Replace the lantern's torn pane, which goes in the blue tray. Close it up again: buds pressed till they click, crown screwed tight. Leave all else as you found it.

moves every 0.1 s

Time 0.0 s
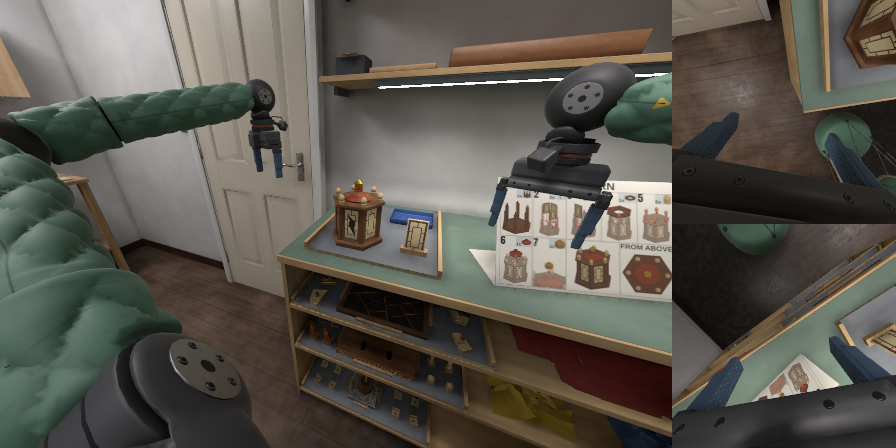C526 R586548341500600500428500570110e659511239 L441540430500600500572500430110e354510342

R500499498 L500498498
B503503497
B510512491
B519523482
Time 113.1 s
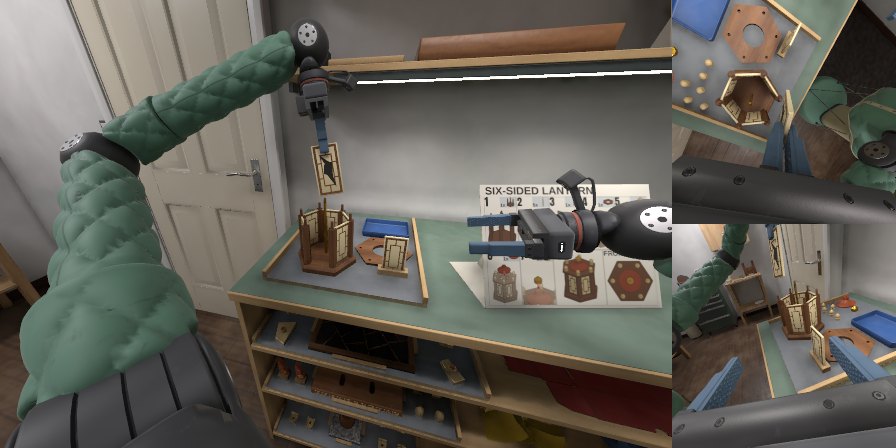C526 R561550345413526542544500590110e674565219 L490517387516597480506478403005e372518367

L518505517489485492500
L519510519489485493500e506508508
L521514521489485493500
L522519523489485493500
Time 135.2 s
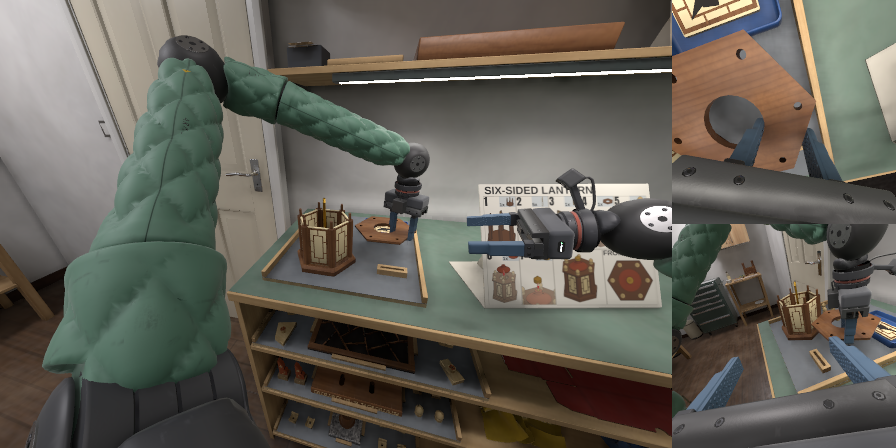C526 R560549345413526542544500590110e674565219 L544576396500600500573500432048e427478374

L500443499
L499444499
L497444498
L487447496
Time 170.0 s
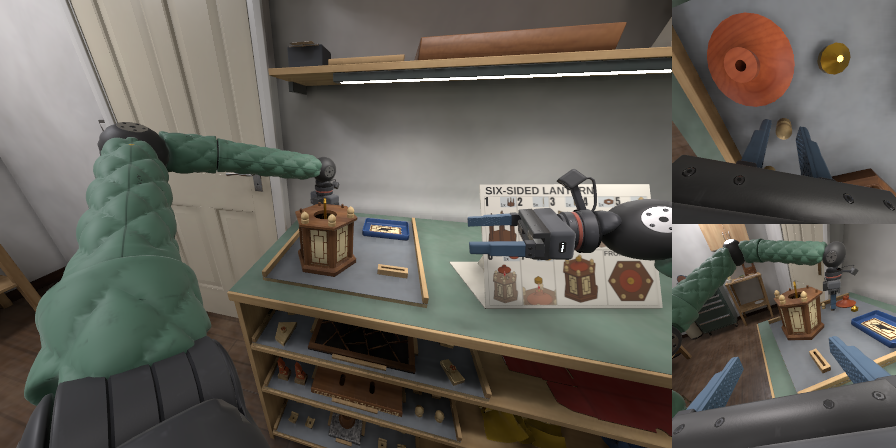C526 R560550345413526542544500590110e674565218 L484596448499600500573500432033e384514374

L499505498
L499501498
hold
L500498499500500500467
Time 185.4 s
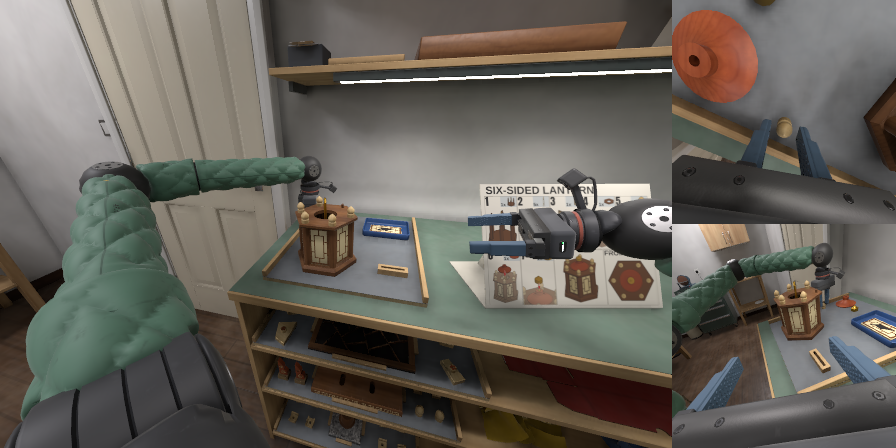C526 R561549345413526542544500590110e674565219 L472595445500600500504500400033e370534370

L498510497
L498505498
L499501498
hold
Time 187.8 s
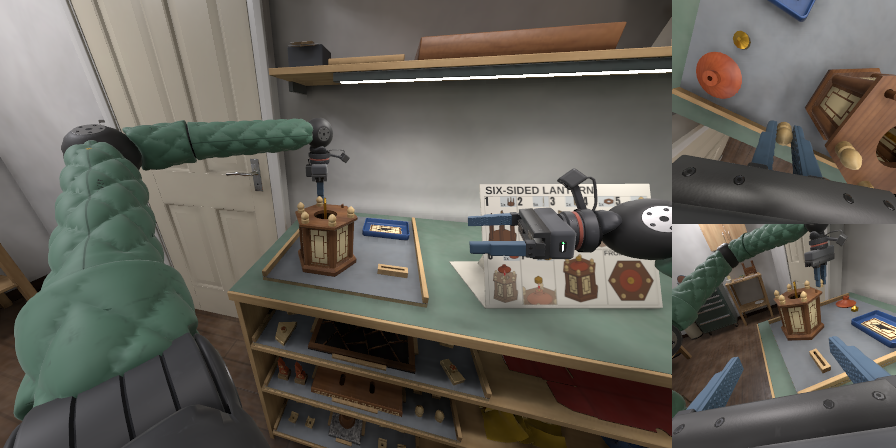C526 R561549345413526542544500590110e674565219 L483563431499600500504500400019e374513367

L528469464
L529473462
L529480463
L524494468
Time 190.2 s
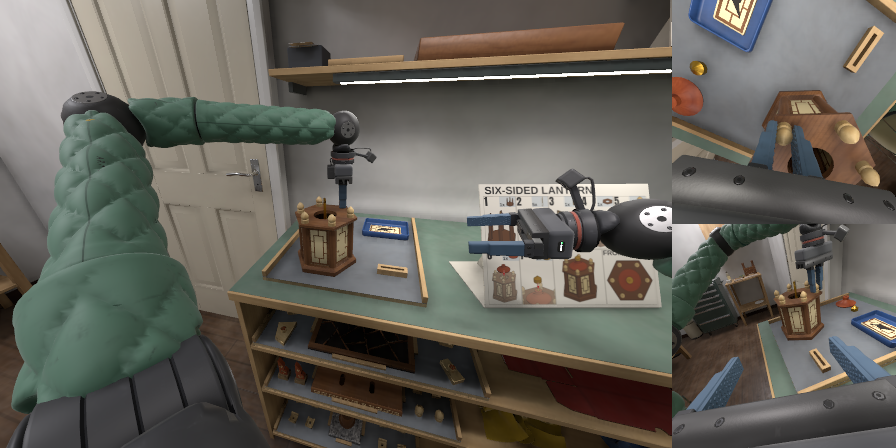C526 R560549346413526542544500590110e674565219 L501560411500600500504500400019e382501366

L499498499
hold
hold
L501497497
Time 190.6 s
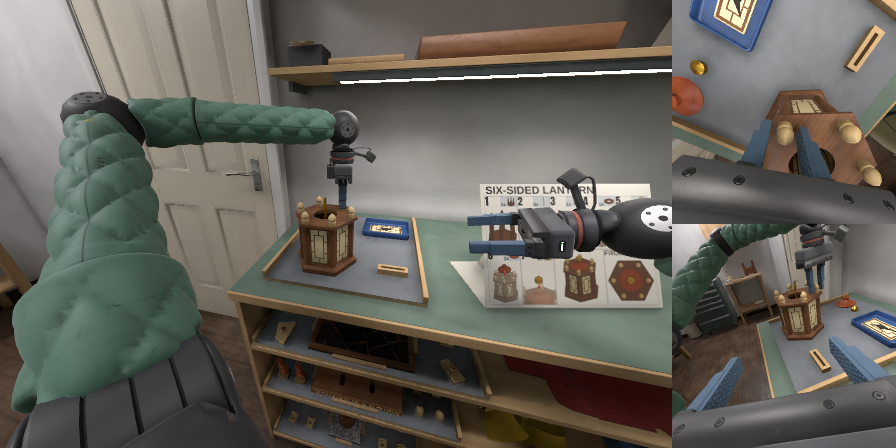C526 R560549345413526542544500590110e674565219 L501560411500600500504500400033e382501366

hold
L500498498
hold
hold
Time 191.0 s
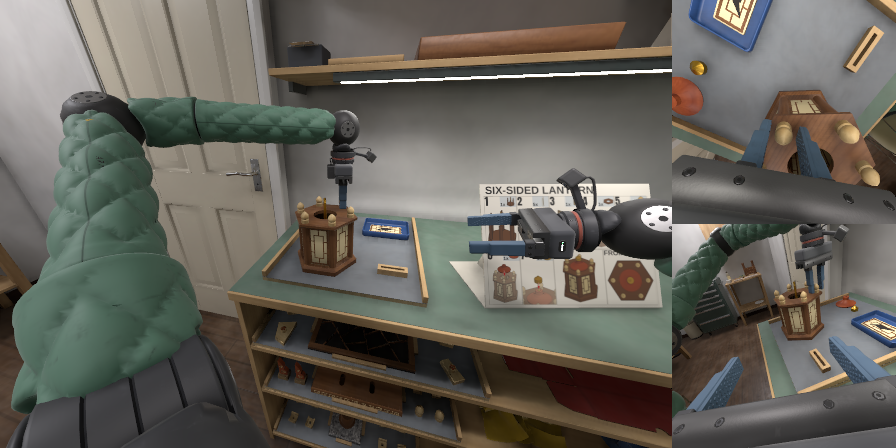C526 R560549345413526542544500590110e674565219 L501560410500600500504500400033e382501366

L500483499
L499468500
L497461508
L495468519500500500540
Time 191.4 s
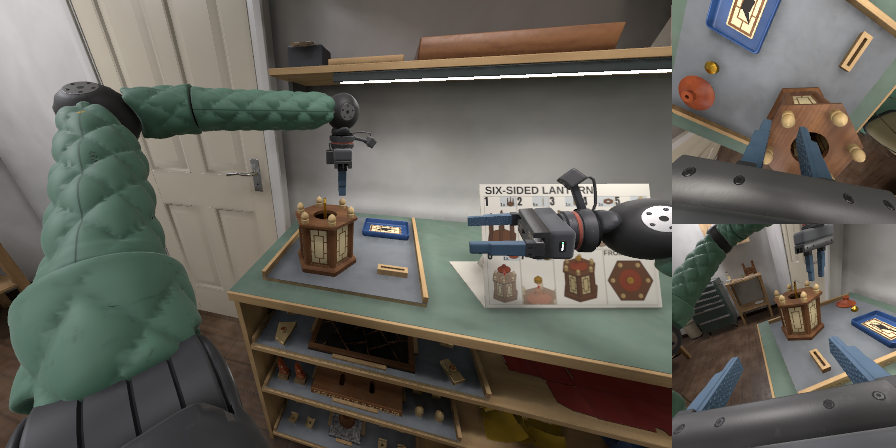C526 R560549345413526542544500590110e674565219 L500548413500600501504501400033e382497364

L492484533500500500540
L489502543500499500540
L488515545500499500540
L488520544500500500540
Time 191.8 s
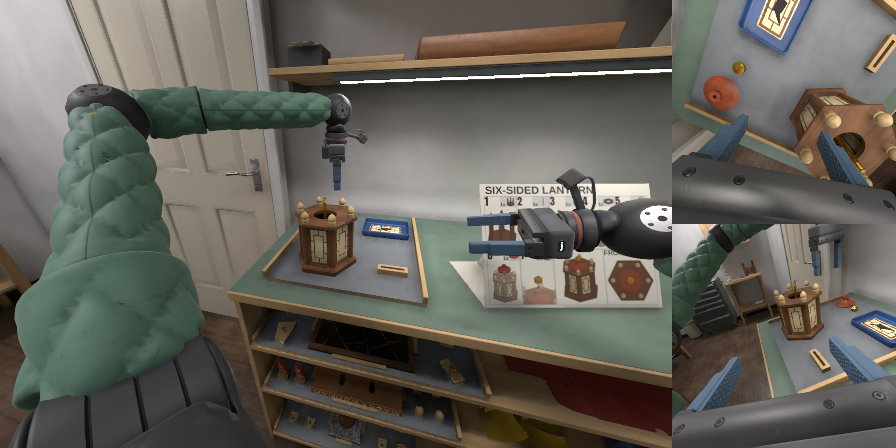C526 R560549345413526542544500590110e674565219 L495550431500600500504500400099e385498366

L489522543
L489524541
L489526540
L489527539
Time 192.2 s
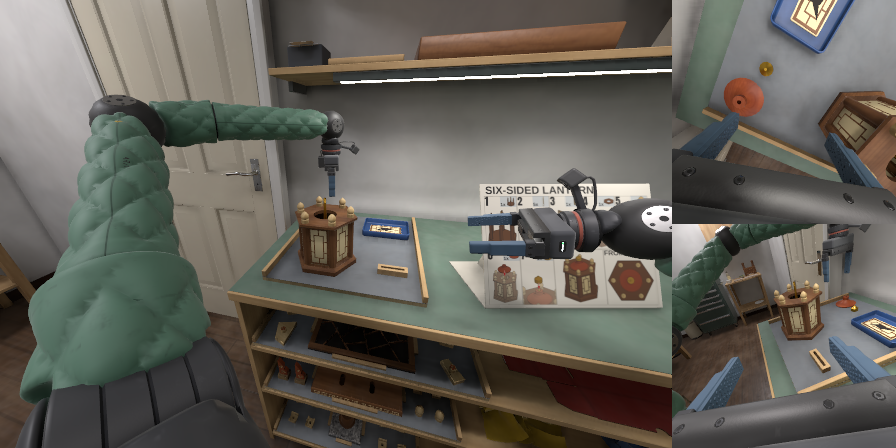C526 R560549345413526542544500590110e674565219 L491561449500600499504499400110e388502371

L489530539
L491532537
L491535534
L492537530
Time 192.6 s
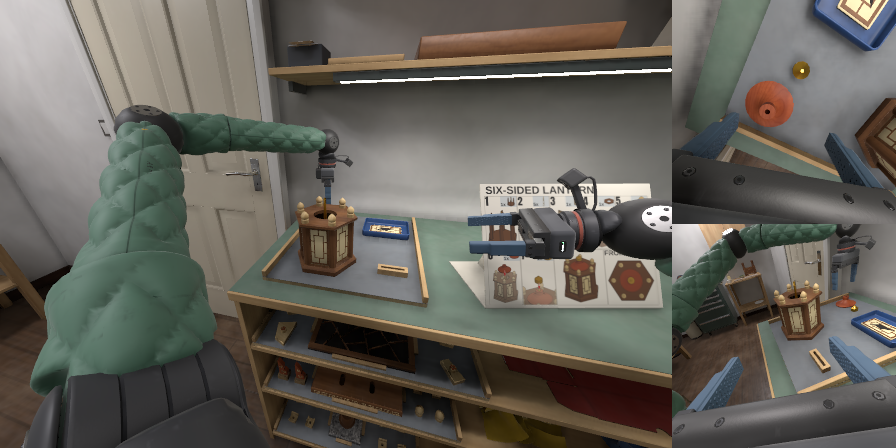C526 R560549345413526542544500590110e674565218 L487576464500600499504499400110e394506377

L494536521
L496533512
L498519504
L499506500
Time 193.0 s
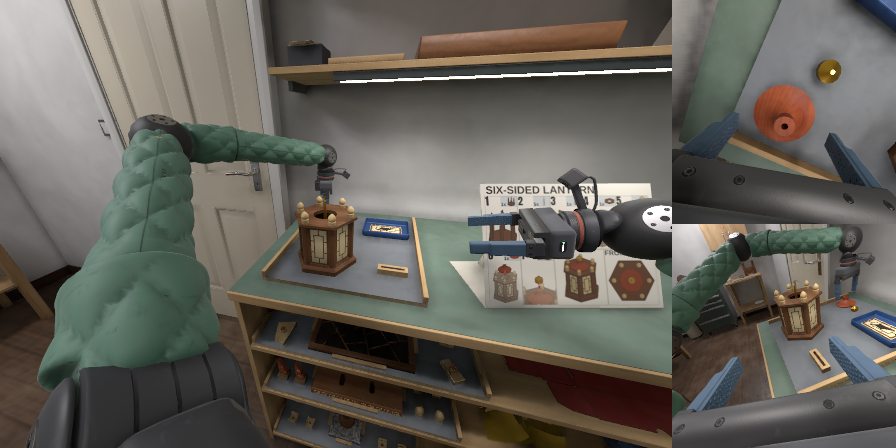C526 R560549345413526542544500590110e674565218 L485588469500600500504500400110e396510380

hold
hold
L500509498
L500520498
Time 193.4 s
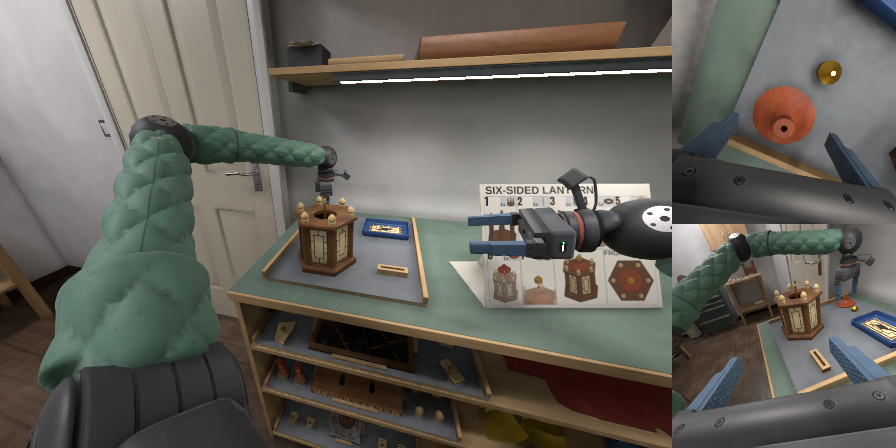C526 R560549345413526542544500590110e674565219 L485590469500600500504500400110e396510380

L500525498500500501500
L500521499
L500514498
L500507498
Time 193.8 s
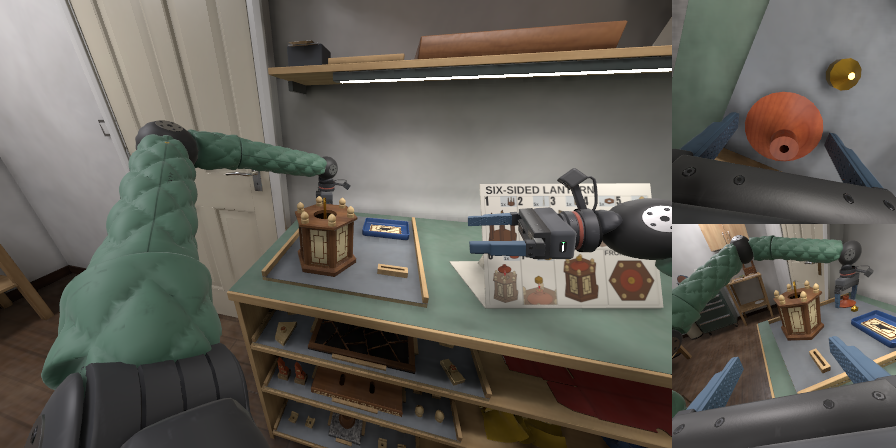C526 R560549345413526542544500590110e674565218 L485599469499600500504500400110e397513382

L500501498
hold
hold
L500497499500500500460
L500497499500500500460
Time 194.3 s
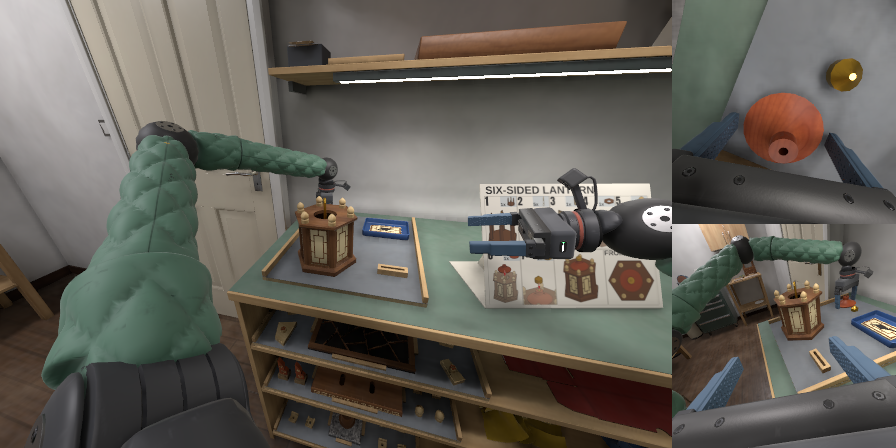C526 R560549345413526542544500590110e674565218 L486599469499600500504500400110e397513382

L499497498501500500460
L499498498501500500460
L499498498500500500490
L500498499500500500490
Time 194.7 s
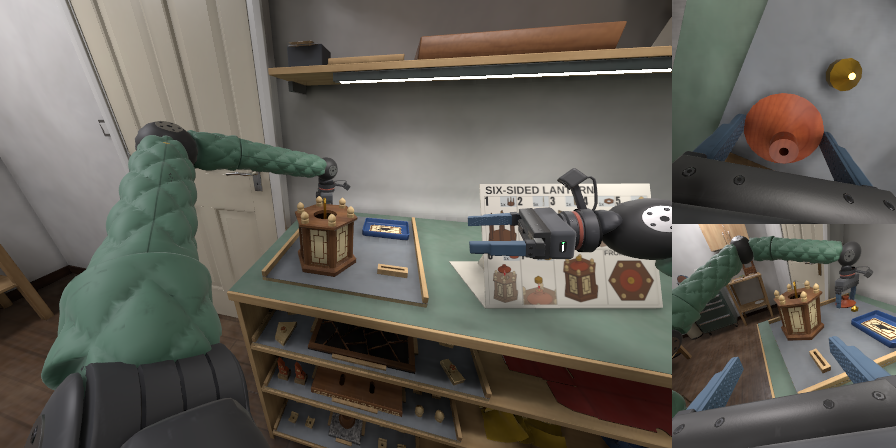C526 R560549345413526542544500590110e674565218 L486599469500600500504500400094e397513382

L500498499500500500490
hold
hold
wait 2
L499493498
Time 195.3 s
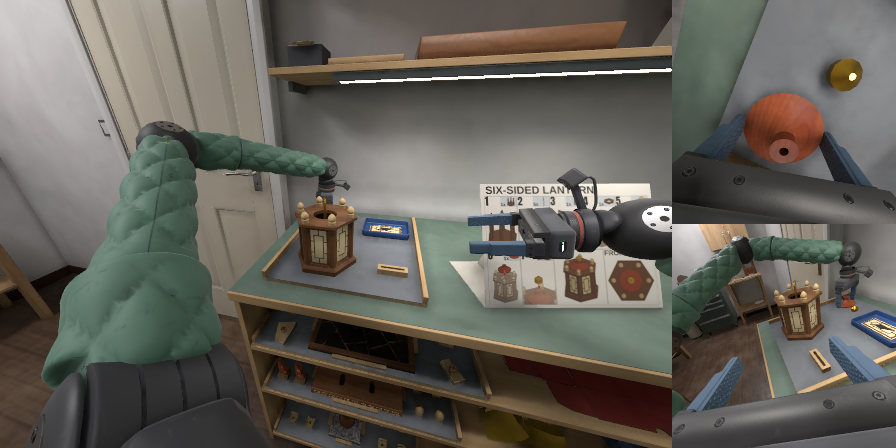C526 R560549345413526542544500590110e674565218 L486599469500600500504500400094e397513382

L500486498500499500500
L500470496500496500500
L500456493501493500500e506482496
L500447487501490500500
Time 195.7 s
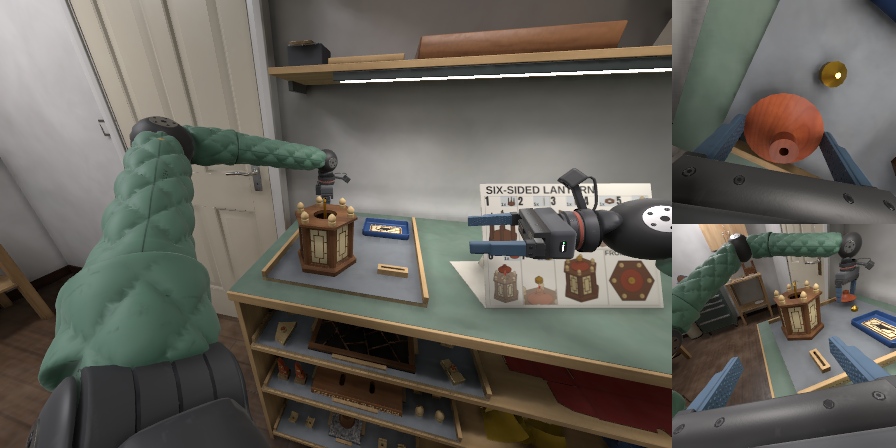C526 R560549345413526542544500590110e674565218 L486589468500600500509500400094e396510379

L500443480500488500500
L500446472499487500500
L500450466499487500500
L500456460500488501500
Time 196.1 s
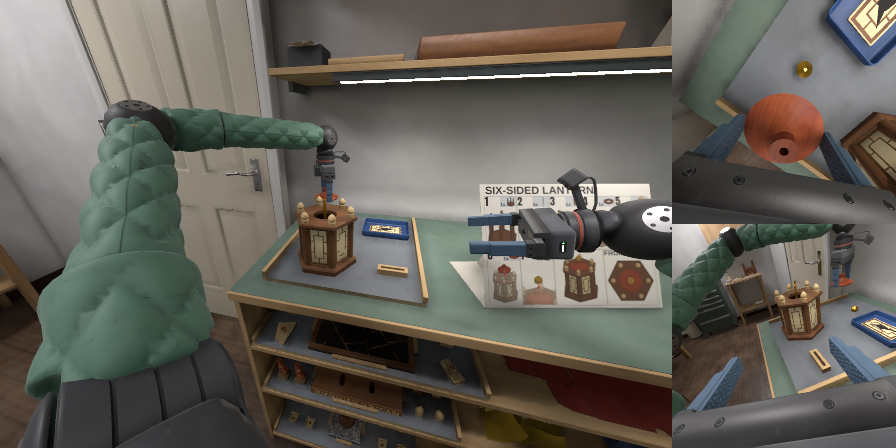C526 R560549345413526542544500590110e674565218 L486568458500600500527500404094e390503373

L501459455500488501500
L501463451499488500500
L501468449499489500500
L501471446499489500500
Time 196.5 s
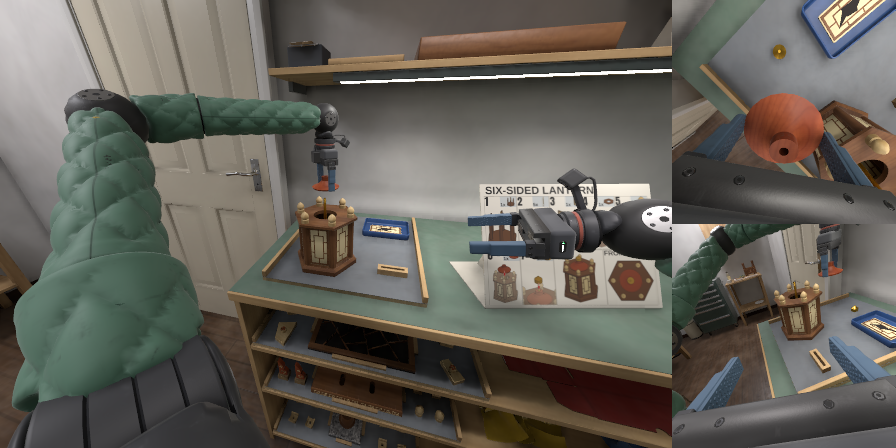C526 R560549345413526542544500590110e674565219 L487553439500600501543501410094e382499366

L501474446499489500500
L501476444499488500500e489488483
L501478443500488500500
L501482441500487500500
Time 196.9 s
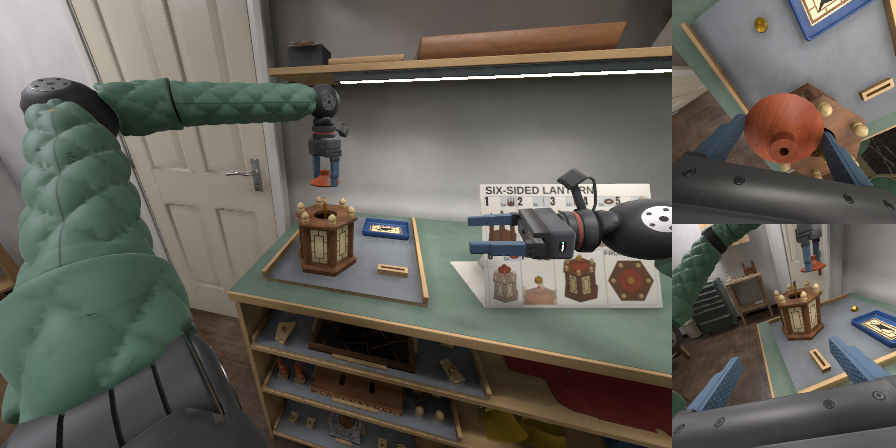C526 R561549345413526542544500590110e674565219 L487543417500600501557501418094e375496357

L501489443499486500500
L501505453499486500500
L501518467499488500500
L501516482499493500500
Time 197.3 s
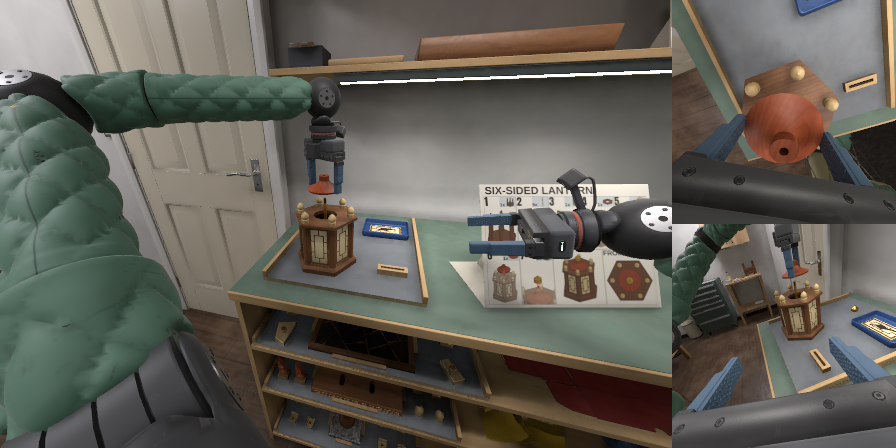C526 R561549345413526542544500590110e674565219 L488545399500600501572501430094e370495352

hold
hold
hold
L500500498
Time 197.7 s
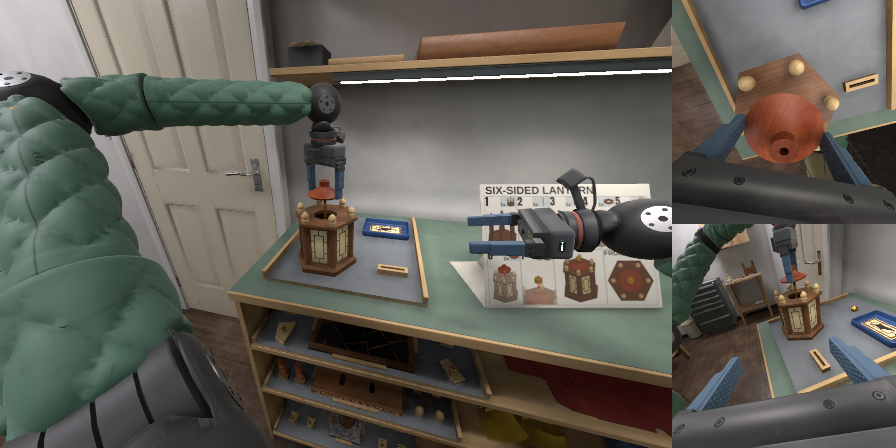C526 R561549345413526542544500590110e674565219 L488546397500600500573500432094e370495352

L500504498
L500507498
L499508499
L499505499
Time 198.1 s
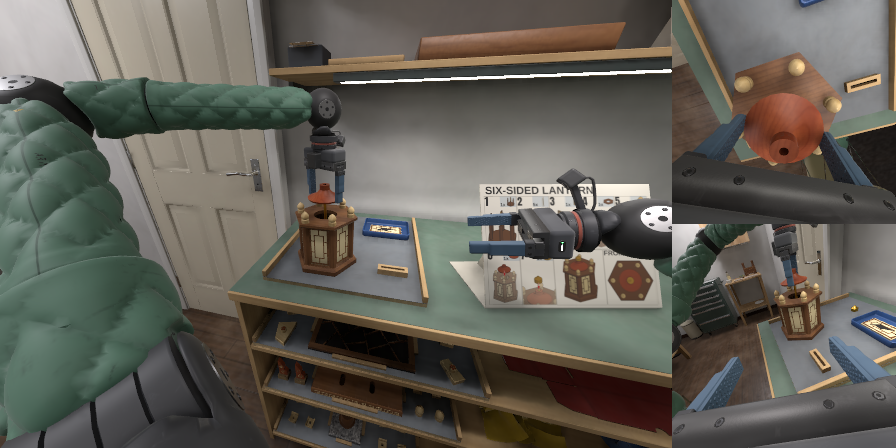C526 R561549345413526542544500590110e674565219 L488550397500600500573500432094e369497352

hold
hold
hold
L500507498
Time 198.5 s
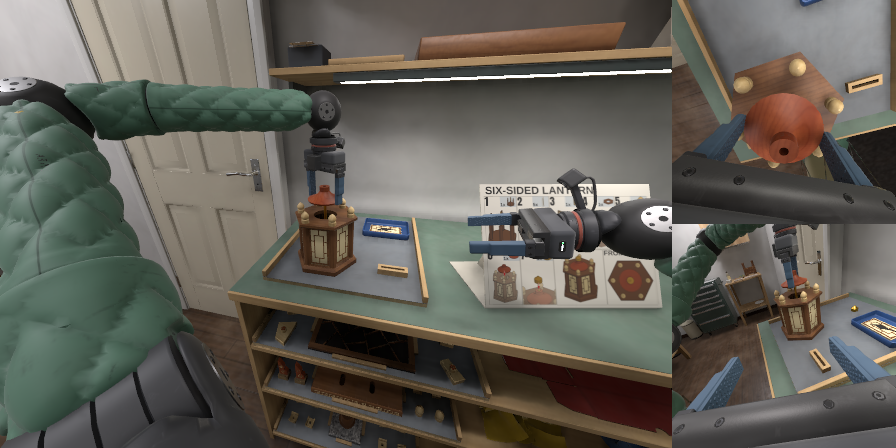C526 R561549345413526542544500590110e674565219 L488550397500600500573500432094e369497353

L500517498
L500522498
L500525499
L500521499
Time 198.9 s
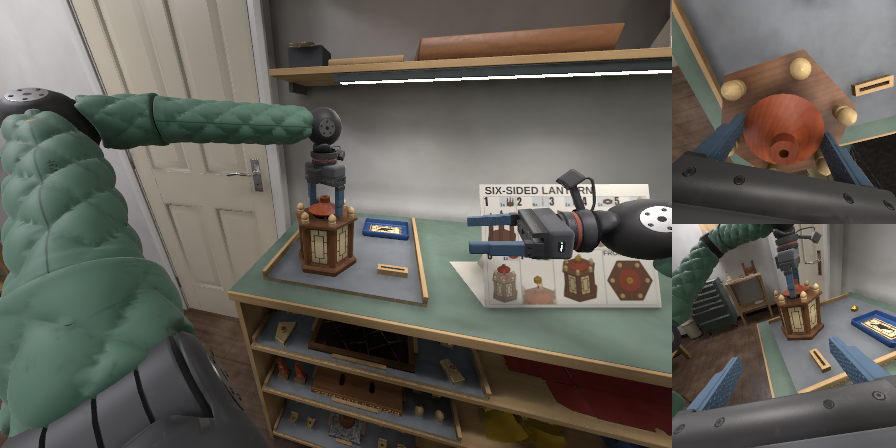C526 R561549346413526542544500590110e674565219 L488560397500600500573500432094e369500355

L499509498
hold
L500499498
hold
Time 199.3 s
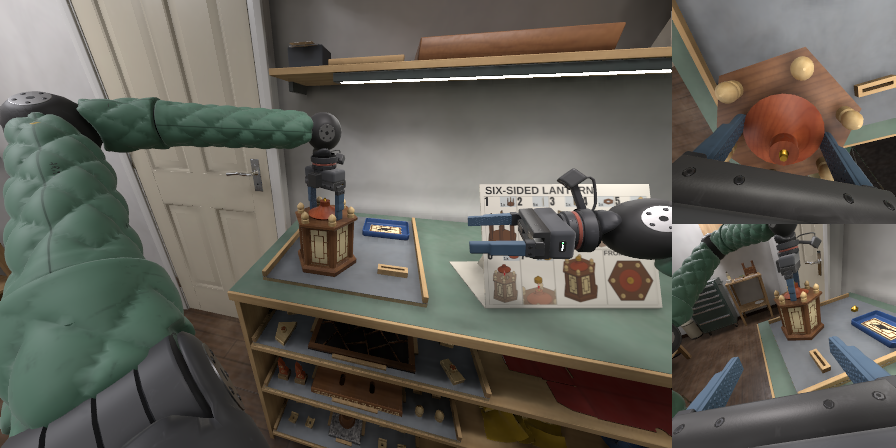C526 R561549345413526542544500590110e674565219 L488561397500600500573500432094e369502355

hold
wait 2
L499498498500499500516
hold
L500498499500500500500
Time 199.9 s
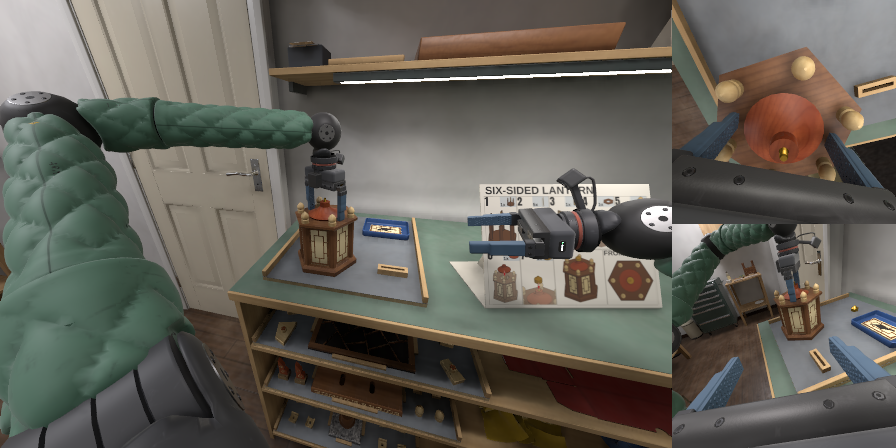C526 R561549345413526542544500590110e674565219 L488561397500600500574500432110e369502355

L500498499
hold
hold
L499489498
L500478499500499500500
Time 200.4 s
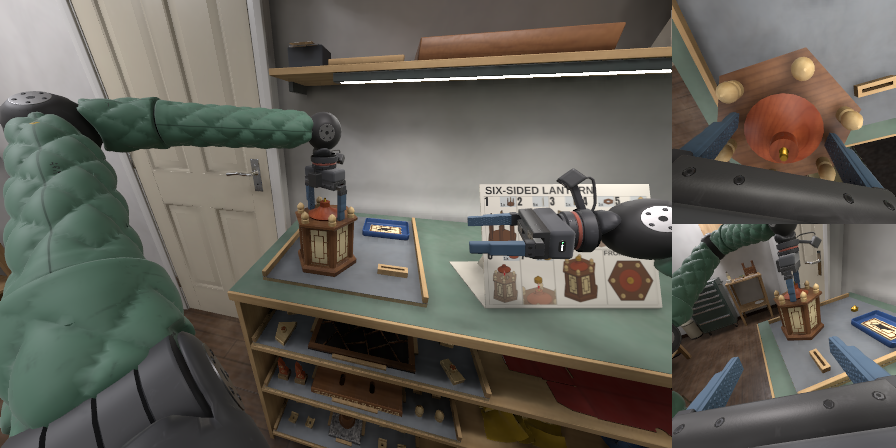C526 R561549345413526542544500590110e674565219 L488560397500600500573500432110e369501355

L501467503500493500500
L503463508500487500460
L505470517500483500460
L508483526500482500460
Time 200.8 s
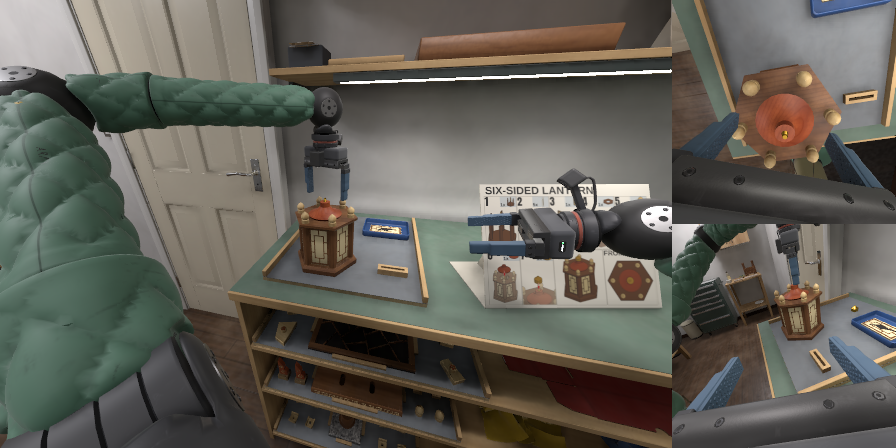C526 R561549345413526542544500590110e674565219 L489547401500600500583500444103e372492352

L510497535500481500460
L512506541501481500460e533480513
L512515543501482500500e534484517
L512521544501483500500e536489521
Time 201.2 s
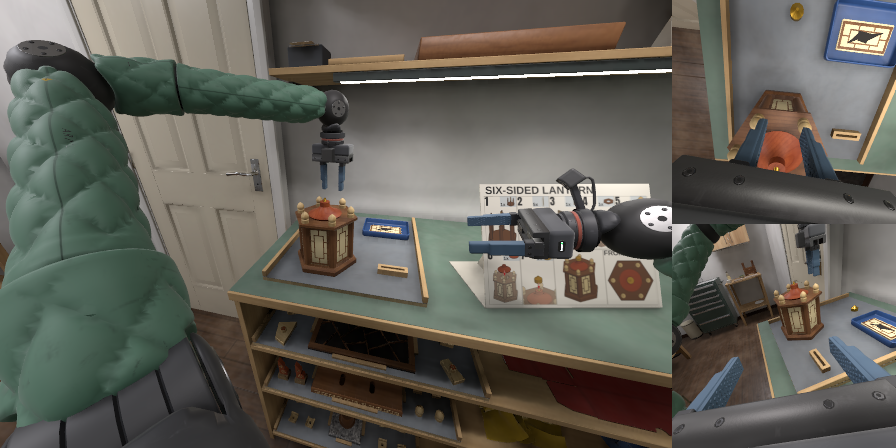C526 R560549345413526542544500590110e674565219 L494550418499600500595500469042e383484356

L512525543500484500500e536495523
L512527542501485499500e537499524
L512528541501485499500
L511529540501485500500
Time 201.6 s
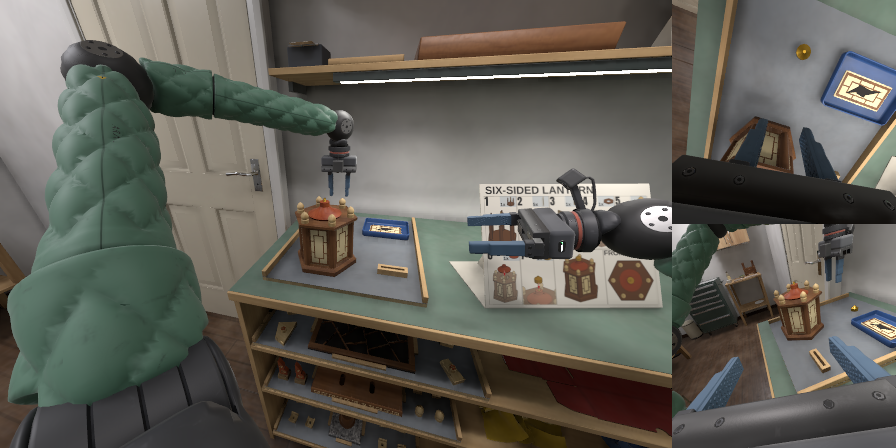C526 R560549345413526542544500590110e674565219 L499561436500600499600500491042e396483364

L511531539501485500500
L511534538501485500500
L510537536501484499500
L509539532501484499500
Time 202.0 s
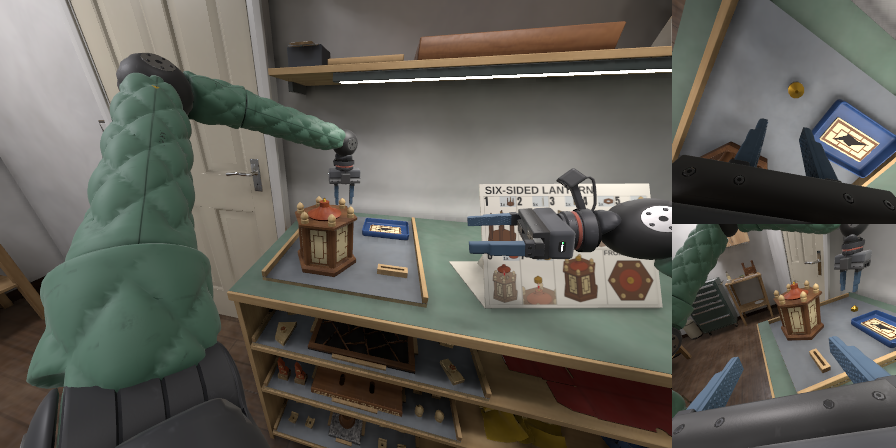C526 R560549345413526542544500590110e674565219 L503576452500600499599501513042e409486373

L506538522501486500500
L504534513501488500500e527510516
L501520505
L500506500
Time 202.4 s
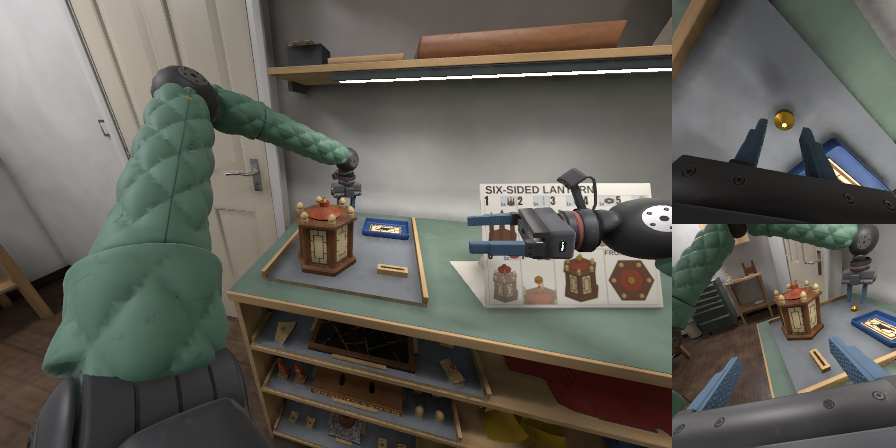C526 R560549345413526542544500590110e674565218 L505590459500600499596501529042e417489378

L499498498501499500500
hold
L500498499500500500500
hold
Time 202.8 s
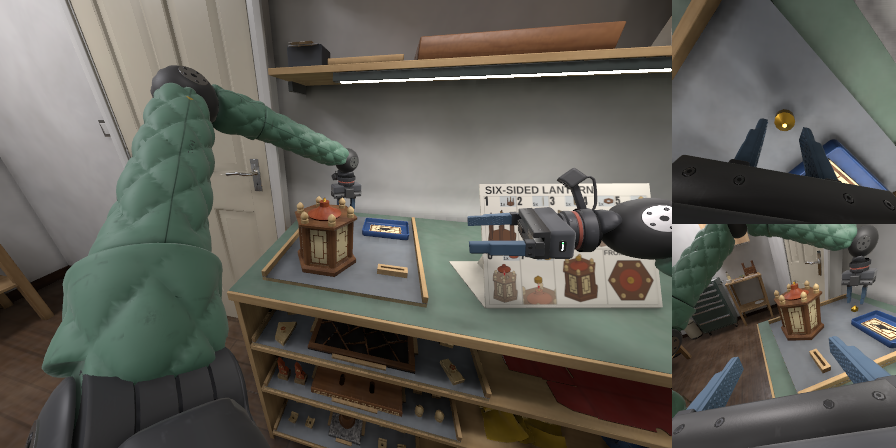C526 R560549345413526542544500590110e674565219 L505590459500600500595500530042e417489378

hold
L500506498
L500514498
L500518499
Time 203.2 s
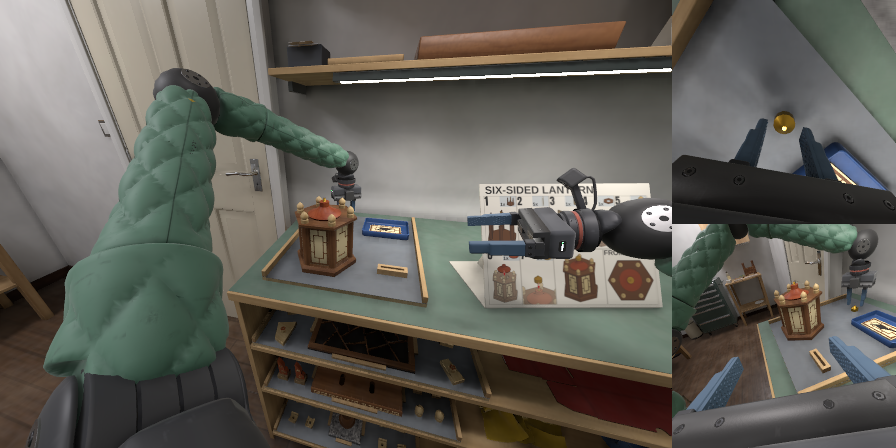C526 R560549345413526542544500590110e674565219 L505593459500600500596500530042e418490379

L500515499
L500510499
L500505498
L500501498
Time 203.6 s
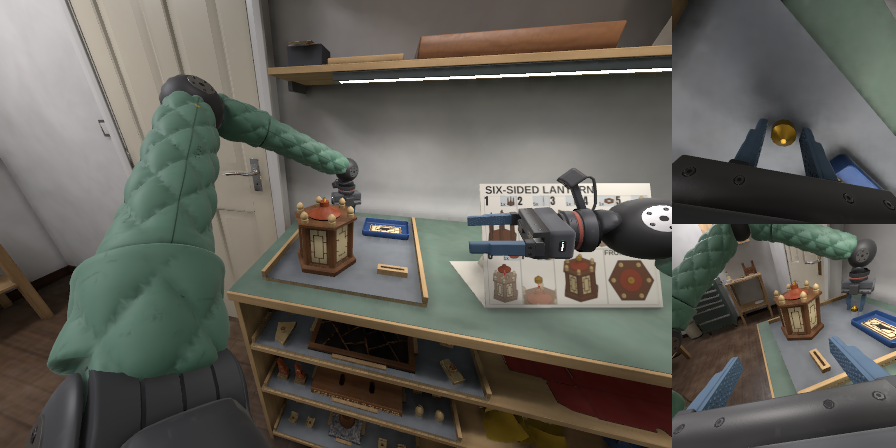C526 R560549345413526542544500590110e674565218 L505599459500600500596500530042e418492380

hold
L499498499
L499498499501500499460
L500498499501500500460
